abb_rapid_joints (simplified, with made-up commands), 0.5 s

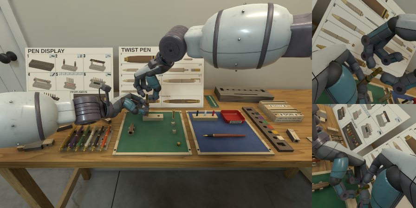R joints 145 31 -107 97 91 -47 22, 807 37 108, 0 -2 -100, 69 72 -1, 8, tips 24 38 134, 27 78 135, 9 54 93. L joints 123 53 -101 110 35 -16 132, 809 33 55, 8 -91 -40, -99 -13 9, 1, tips 24 -42 133, 27 -71 136, 9 -56 79. Torso joints 275. Base. Head 0 32. Camera 268 0 419, 85 0 -53, 0 -100 0
T_ROB_R: MoveAbsJ [145.3,31.1,-106.6,97.0,91.4,-47.5,22.5], v10, fine, tool0;
T_ROB_R: g_MoveTo 7.6;
T_ROB_R: Set_thumb [23.5,38.0,133.6];
T_ROB_R: Set_index [26.6,77.9,135.5];
T_ROB_R: Set_middle [8.7,54.1,92.5];
T_ROB_L: MoveAbsJ [123.1,53.3,-100.8,110.1,35.3,-16.1,131.6], v10, fine, tool0;
T_ROB_L: g_MoveTo 0.5;
T_ROB_L: Set_thumb [23.8,-42.5,133.3];
T_ROB_L: Set_index [27.0,-70.9,135.6];
T_ROB_L: Set_middle [8.5,-56.0,78.9];
Set_torso [275.4];
Set_base [0.0,0.0,0.0];
Set_head [0.2,32.3];

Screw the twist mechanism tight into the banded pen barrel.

T_ROB_R: MoveAbsJ [124.5,27.5,-77.9,81.6,108.1,-71.2,-36.8], v300, fine, tool0;
T_ROB_R: g_MoveTo 7.7;
T_ROB_R: Set_thumb [23.6,37.6,133.7];
T_ROB_R: Set_index [26.7,78.4,135.5];
T_ROB_R: Set_middle [8.7,54.3,92.3];
T_ROB_L: MoveAbsJ [123.3,53.4,-101.1,110.1,35.5,-16.0,131.6], v10, fine, tool0;
T_ROB_L: g_MoveTo 0.0;
T_ROB_L: Set_thumb [28.4,-60.4,125.3];
T_ROB_L: Set_index [32.0,-50.7,121.4];
T_ROB_L: Set_middle [8.5,-55.6,79.5];
Set_base [0.0,0.1,0.0];
Set_head [0.2,32.4];
